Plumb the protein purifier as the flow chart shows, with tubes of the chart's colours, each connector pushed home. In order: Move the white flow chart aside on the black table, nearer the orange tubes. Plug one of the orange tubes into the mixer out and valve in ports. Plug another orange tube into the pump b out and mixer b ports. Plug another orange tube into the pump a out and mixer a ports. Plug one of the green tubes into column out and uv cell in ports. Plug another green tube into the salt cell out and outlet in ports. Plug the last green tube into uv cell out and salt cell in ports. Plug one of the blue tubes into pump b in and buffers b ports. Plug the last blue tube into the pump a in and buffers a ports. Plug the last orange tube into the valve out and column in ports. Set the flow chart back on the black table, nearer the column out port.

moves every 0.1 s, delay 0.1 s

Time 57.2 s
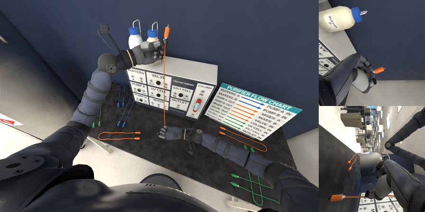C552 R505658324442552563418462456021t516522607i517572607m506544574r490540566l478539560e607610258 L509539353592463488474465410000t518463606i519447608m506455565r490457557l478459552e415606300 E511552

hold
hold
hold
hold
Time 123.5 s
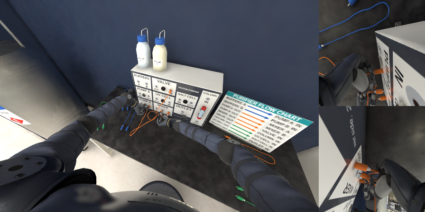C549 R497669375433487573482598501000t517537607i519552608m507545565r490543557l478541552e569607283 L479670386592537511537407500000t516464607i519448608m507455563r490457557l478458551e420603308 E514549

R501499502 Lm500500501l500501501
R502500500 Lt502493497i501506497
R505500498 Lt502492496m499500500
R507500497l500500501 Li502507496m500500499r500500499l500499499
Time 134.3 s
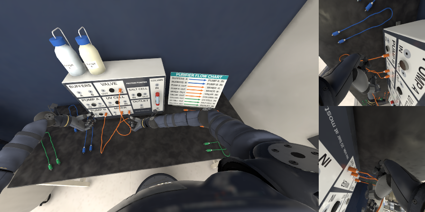C552 R448664347406487530484598492021t517522607i517572608m506543574r490541565l479539560e562604315 L403640336579526555523404513021t517478607i517428608m507457574r490459566l479460559e375593232 E484552

R546487503495505503500r500499501 L518446472502502498500
R549489503487516508500 L518446472502502499500
R551492502479526512500 L517445473502502500500
R549496503474530515500 L516446473502503500500
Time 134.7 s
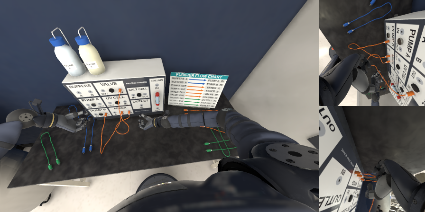C552 R469660349416486553471593479021t517522607i517572608m506543574r490540566l479539560e583605308 L410616324580524554523403510021t517478607i517428608m507457574r490459566l479460559e368581220 E484552

R544500505473531517500e531527449 L516448475502503501500
R539503506472531518500e521528448 L513454479501502502500
R537505506472531518500e515524452 L511462483501501502500
R535505507473530519500 L508472488501501501500
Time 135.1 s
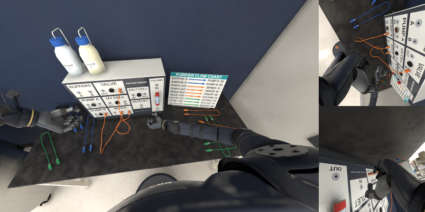C552 R488661353451499587437569465021t517522607i517572608m506543574r490540566l479539560e594615289 L416596314581526553526404508021t517478607i517428608m507457574r490459566l479460559e365570213 E484552

R534505507473529520500 L505480492501502501500
R533505508473529520500 L502489497
R533504509474528521500 L501497499
R533504509474528522500 L500500500500500500500
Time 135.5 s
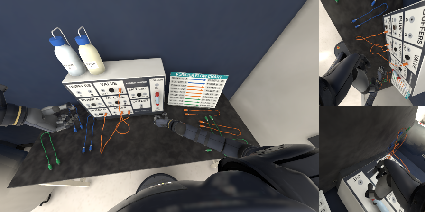C552 R504664357487529595408533477021t517522607i517572608m506543574r490540566l479539560e596620274 L417591312581526552527404506021t517478607i517428608m507457574r490459566l479460559e365567212 E484552

R533504510474528522500 L500500500
R533504510474527523500
R534504511475527523500
R536504512475527523500
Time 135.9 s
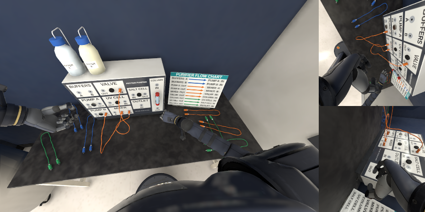C552 R520667361507563578401497511021t517522607i517572608m506543574r490540566l479539560e596622268 L417591312581526552527404506021t517478607i517428608m507457574r490459566l479460559e365567212 E484552

R536505513475527524500
R537505514475527524500
R537505514476528525500e499501497
R538505514477528525500e497502498
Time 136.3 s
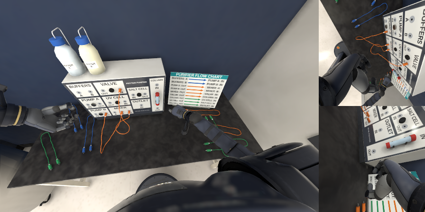C552 R535670365504589545420476555021t517522607i517572608m506543574r490540566l479539560e598621266 L417591312581526552527404506021t517478607i517428608m507457574r490459566l479460559e365567212 E484552

R538506514477528525500
R539506516478528525500 L500500500
R539508516479528525500
R537510515480528526500
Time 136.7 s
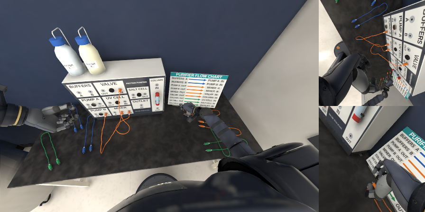C552 R551673371481597516460477589021t517522607i517572608m506543574r490540566l479539560e597621268 L417591312581526552527404506021t517478607i517428608m507457574r490459566l479460559e365567212 E484552

R534512513480527525500
R528513511483525522500 L500500500
R520514508487521519500
R511516504492514512500
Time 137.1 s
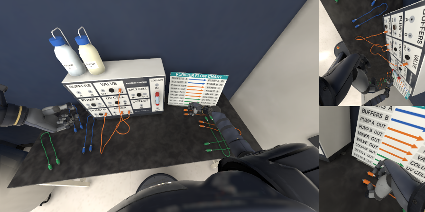C552 R562678375452587504501495600021t517522607i517572608m506543574r490540566l479539560e593623271 L417591312581526552527404506021t517478607i517428608m507457574r490459566l479460559e365567212 E484552

R504516501495507506500
R501510500498503502500
hold
hold
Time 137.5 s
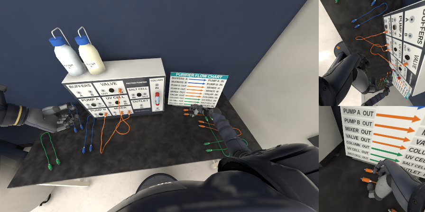C552 R563683375447585504508500600021t517522607i517572608m506543574r490540566l479539560e591624272 L417591312581526552527404506021t517478607i517428608m507457574r490459566l479460559e365567212 E484552

hold
hold
R500504502t500504500i500496500
R500508503t500505500i500495500
R499514504i500495500
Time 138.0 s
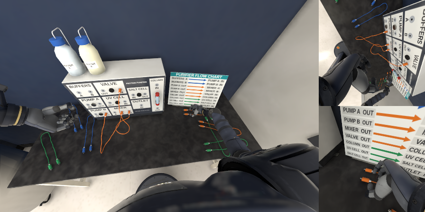C552 R563684376447585504508500600017t517525607i517569608m506543574r490540566l479539560e590624273 L417591312581526552527404506021t517478607i517428608m507457574r490459566l479460559e365567212 E484552

R499518505i501495500
R499518504i501495500
R500516501t501502500i501495500
R500513500t500503500i500495500
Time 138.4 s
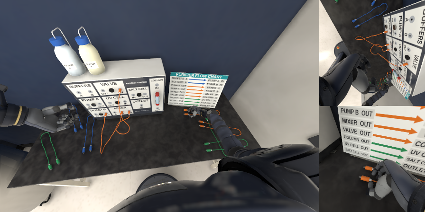C552 R563692377447585504507500600011t517527607i518563608m506543574r490540566l479539560e587624277 L417591312581526552527404506021t517478607i517428608m507457574r490459566l479460559e365567212 E484552

R500509500t500504500i500495500
Rt500504500i500495500
R500504499i501495500
Rt499504500i500495500
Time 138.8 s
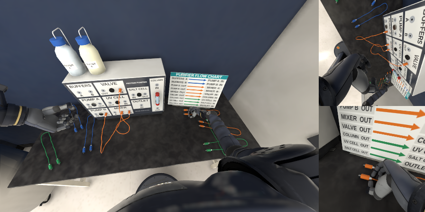C552 R563693378447585504508500600004t518531606i518557608m506543574r490540566l479539560e586624278 L417591312581526552527404506021t517478607i517428608m507457574r490459566l479460559e365567213 E484552

Rt499504500i501495500
Rt499504500i501495500
R500503499t499504500i501495500
R500500499t499500500i500499500
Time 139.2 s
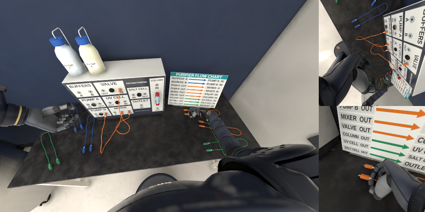C552 R563693378447585504508500600000t519534607i520552608m506543574r490540566l479539560e586624278 L417591312581526552527404506021t517478607i517428608m507457574r490459566l479460559e365567212 E484552

R500496499t499504498i500497498m500500499r500500499l500500499
R500491499t500507497i501494496m500500497r500500497l500500497
R500486500t500505498i501495497l501500497
R500490500i501496498m500500497r500500497
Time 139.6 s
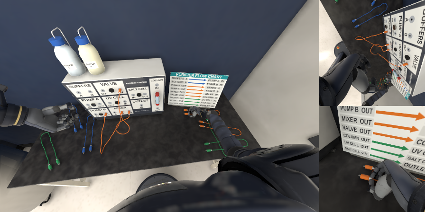C552 R562690377447585504508500600000t518535606i520552608m506543572r490540564l479539557e587624276 L417591312581526552527404507021t517478607i517428608m507457574r490459566l479460559e365567212 E484552

Rm500500497r500500497l501500497
Rm500500497
Rm500500497r500500497
R500498500m500500497r499501498l500501498 L500500500500501501500
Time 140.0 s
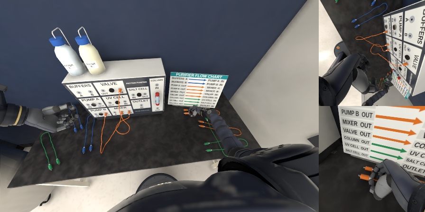C552 R563689377447585504508500600000t518535607i520552608m506543568r491540560l479539555e588624276 L417591312581526552527404506021t517478607i517428608m507457574r490459566l479460559e365567212 E484552

R500490499501500501500 L502501500502504504500
R500479499502500503500 L505504501505509508500
R497465497503501507500m500501499r500501499l500501499 L512511502509515513500
R494455495505502512500 L519518503511521517500
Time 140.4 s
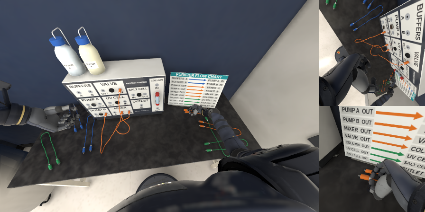C552 R562681377443582507508498600000t518535607i520552608m506544566r490541559l479540553e591624272 L420594312584532543538408495021t517478607i517428608m507457574r490459566l479460559e365570215 E484552

R490447492506501516500i500495497r500501499 L526525504513526521500
R486443489506501520500t500505498i500494497m500500499r500501499 L531530505513530523500
R483441487506500523500t500506497i501494496m500500498r500501498l500501499 L534532505513532523500
R480443486504498524500t500507497i501493496 L534532505513532523500
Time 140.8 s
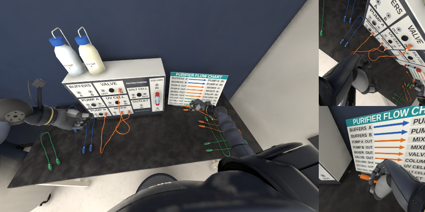C552 R556656373423563514512492599000t518535607i519552608m506544564r490542557l478541552e594624263 L432607313583554515555428458021t517478607i517428608m507457574r490459566l479460559e368580226 E484552

R479444487502496525500t501508496i502492495m500501499 L533531504512532523500e512518531
R478444487500495526500t501509496r500501499l500500499 L532530504512533522500
R478445487499494527500 L532529504512534522500
R477445487497493527500 L532529503512534521500
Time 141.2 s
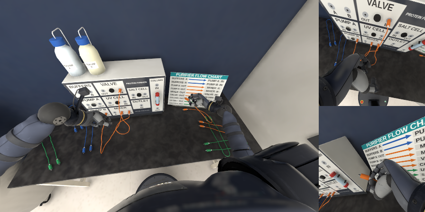C552 R546631367405530509508495600000t518536607i519551608m506545563r490543556l478542551e592626259 L446621314561578490544456422021t517478607i517428608m507457574r490459566l479460559e374589239 E484552

R476445487494491526500m500500499 L531529502512533521500
R475445487491490524500 L530529502512533521500
R475446487489490523500 L530528502512534521500
R474447487488489522500t500507496 L530528501512534520500
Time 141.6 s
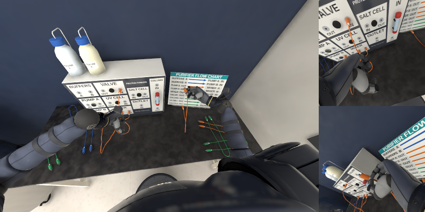C552 R535606360400495495494508600000t518536607i519551608m506545562r490543556l478542551e590627261 L457634315526595483508480402021t517478607i517428608m507457574r490459566l479460559e382595251 E484552

R472447487486489520500t501508496 L530529500512534520500e518508523
R471448486485489518500t500506497i501494497 L529529499513534520500e518507522
R470450486485489515500t500505497i501495497m500500501 L528529499514534520500e519508519
R469454486485490513500t500504498i501496498 L528530498515533520500e520509516
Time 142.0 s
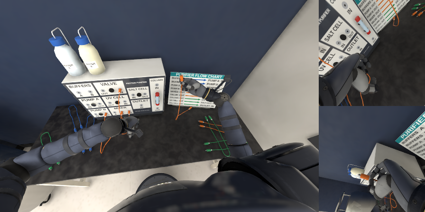C552 R523582354407466483474525593000t518535607i519551608m507545562r490543556l478542551e591625267 L469647316490599497462494408021t517478607i517428608m507457574r490459566l479460559e390598260 E484552

R469458486486491510500t500505498i501495497r500500501l501500501 L527530498515533520500e520508515
R469462485488492508500m500500501 L527530497516532520500e520508514
R468465485491494506500r500499501 L526531497517532520500
R467468485494497504500m500499501l500499501 L525531497517532520500
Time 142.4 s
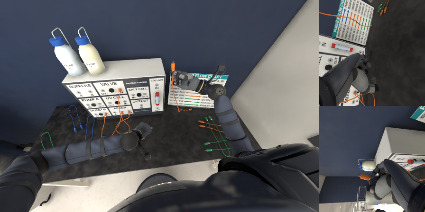C552 R509565348415452480460537584000t517535607i519551608m507545564r490543557l479542552e592622275 L479660316467589531424495435021t517478607i517428608m507457574r490459566l479460559e399602266 E484552

R467471485497499502500m500499501 L522530497517531520500
R467473485e491495523 L520528497518529519500
R465475485e483498524 L516523497517525516500
R464476484e474501524 L511518497514521513500
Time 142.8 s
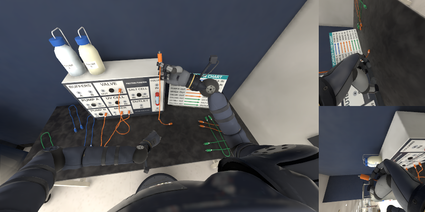C552 R495553341416450480458538583000t517535607i519551608m507544564r490542557l478541552e588620285 L488671316465566566407483469021t517478607i517428608m507457574r490459566l479460559e407606269 E484552

R465477485 L507512498511516510500
R471478489 L504508499508510507500
R497485502 L502503500504505503500
R525493513 L501501500
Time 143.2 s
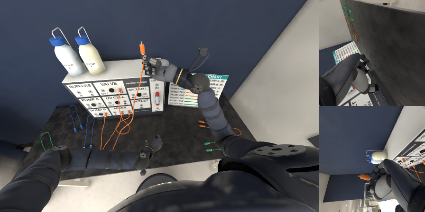C552 R485544337416450480458538582000t517535607i519551608m507544564r490542557l478541552e579620294 L491674316471554579405475482021t517478607i517428608m507457574r490459566l479460559e410607270 E484552

R541497518
R541499518
R534500515
R526500513m500500501r500500501
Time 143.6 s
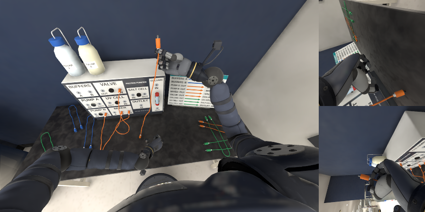C552 R501544345416450480458538583000t517535607i519551608m507544564r490542557l478541552e590615291 L490674316471554579405475482021t517478607i517428608m507457574r490459566l479460559e408607270 E484552

R519500510
R515500507
R511500505
R508500503
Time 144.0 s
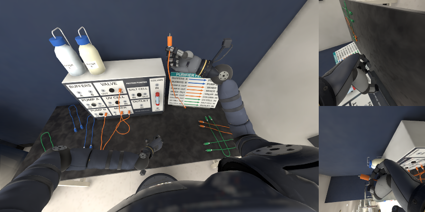C552 R508544348416450480458538583000t517535607i519551608m507544565r490542558l478541553e594614290 L491674316471554579405475482021t517478607i517428608m507457574r490459566l479460559e409607270 E484552

hold
R500500500
hold
hold
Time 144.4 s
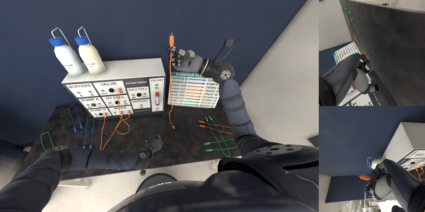C552 R509544349416450480458538583000t517535607i519551608m507544565r490542558l478541553e594614290 L491674316471554579405475482021t517478607i517428608m507457574r490459566l479460559e409607270 E484552

hold
hold
hold
hold
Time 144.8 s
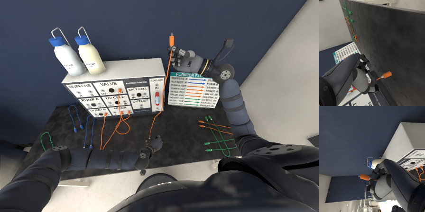C552 R509544349416450480458538583000t517535607i519551608m507544565r490542558l478541553e594614290 L491674316471554579405475482021t517478607i517428608m507457574r490459566l479460559e409607270 E484552

hold
hold
hold
hold
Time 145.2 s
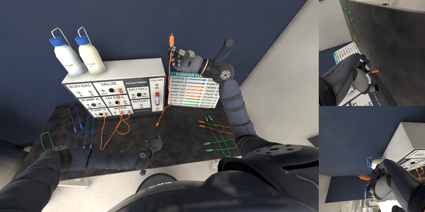C552 R509544349416450480458538583000t517535607i519551608m507544565r490542558l478541553e594614290 L491674316471554579405475482021t517478607i517428608m507457574r490459566l479460559e409607270 E484552

hold
hold
hold
R500500500
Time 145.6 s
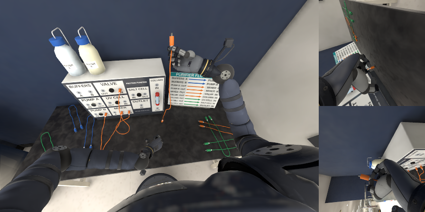C552 R509544349416450480458538583000t517535607i519551608m507544565r490542558l478541553e594614290 L491674316471554579405475482021t517478607i517428608m507457574r490459566l479460559e409607270 E484552

R500502500
R500504500
R500506500
R500508500
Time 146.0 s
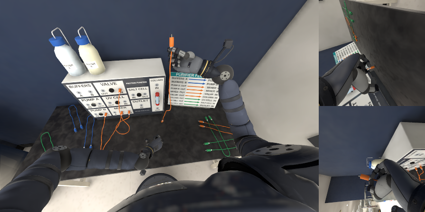C552 R509545349416450480458538583000t517535607i519551608m507544565r490542558l478541553e594615289 L491674316471554579405475482021t517478607i517428608m507457574r490459566l479460559e409607270 E484552

R500508500
R500508500
R500506499
R500504499
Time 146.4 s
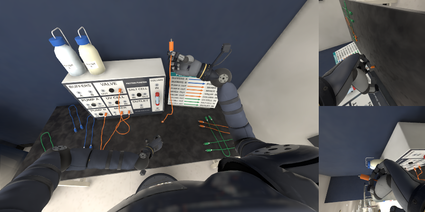C552 R509549349416450480458538583000t517535607i519551608m507544565r490542558l478541553e593616286 L491674316471554579405475482021t517478607i517428608m507457574r490459566l479460559e409607270 E484552

R500502500
hold
hold
hold
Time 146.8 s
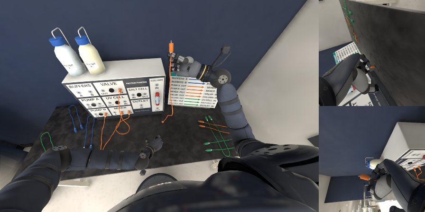C552 R509549349416450480458538583000t517535607i519551608m507544565r490542558l478541553e593617286 L491674316471554579405475482021t517478607i517428608m507457574r490459566l479460559e409607270 E484552

L500501508499504500500e499491508
L500502517497509501500
L499504527496516501500
L500507533496523500500
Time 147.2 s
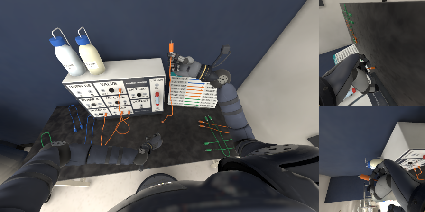C552 R509549349416450480458538583000t517535607i519551608m507544565r490542558l478541553e593617286 L491675323481556580404474496021t517478607i517428608m507457574r490459566l479460559e408601275 E484552

L500509538498527498500
L501510538502529497500
L503511533507529496500
L505512526512527496500
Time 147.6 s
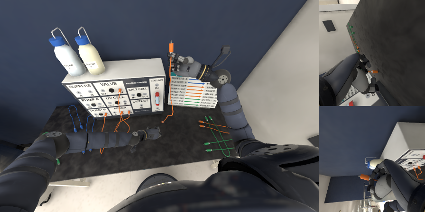C552 R509549349416450480458538583000t517535607i519551608m507544565r490542558l478541553e593617286 L493679339517553583409476534021t517478607i517428608m507457574r490459566l479460559e408598277 E484552

L505514519517524497500
L506515514519521497500
L508513509519518497500
L509509507518514498500
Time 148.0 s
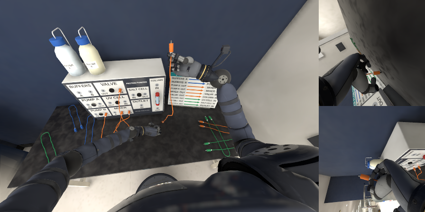C552 R509549349416450480458538583000t517535607i519551608m507544565r490542558l478541553e594617286 L497684346546530584422468554021t517478607i517428608m507457574r490459566l479460559e419615266 E484552

L510503508513509499500
L510499509507505500500
L506497506503502500500
L502499502
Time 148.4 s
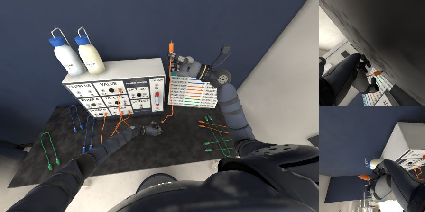C552 R509549349416450480458538583000t517535607i519551608m507544565r490542558l478541553e593617286 L501684349554519582427462557021t517478607i517428608m507457574r490459566l479460559e427618266 E484552

hold
hold
L504500501500499500500t500496500i500504500
L509500502501498501500t500495500i500505500
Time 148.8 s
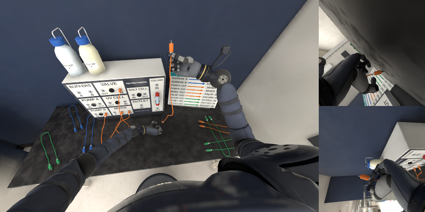C552 R509549349416450480458538583000t517535607i519551608m507544565r490542558l478541553e593617286 L502684349553519583427462556020t517478607i517429608m507457574r490459566l479460559e428618267 E484552

L514499504502497501500t501496500i501505500
L517498506502496501500t501498500
L516497508502497500500t500499500
L512497509501498500500t500502500i500501500
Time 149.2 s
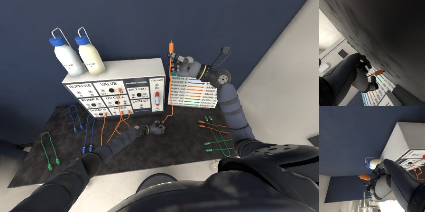C552 R509549349416450480458538583000t517535607i519551608m507544565r490542558l478541553e593617286 L508683352549517585425459552013t517473607i518433608m507457574r490459566l479460559e433619267 E484552

L509497508t500499499i500504499m500499499r500500499l500500499
L506497506t500500499i500501500m500499500l500501500
L503498503t500496499i500503499m500500499r500500499l500500499
Lt500499500i500498500m500500501r500500501l500500501
